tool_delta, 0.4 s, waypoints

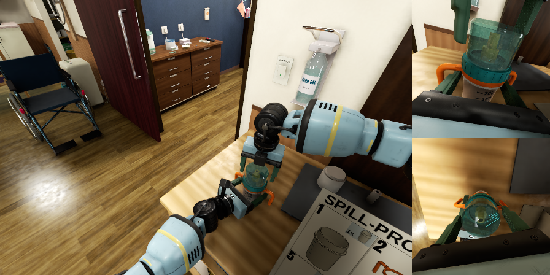R 167 480 408, -1 100 -1, 91 0 -42, 87. L 168 559 409, 81 10 57, 58 -1 -82, 84. Base. Camera 621, 0 63 78, 100 0 0

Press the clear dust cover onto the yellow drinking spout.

R498500440501501500500 L499501445501500500500 B500500500
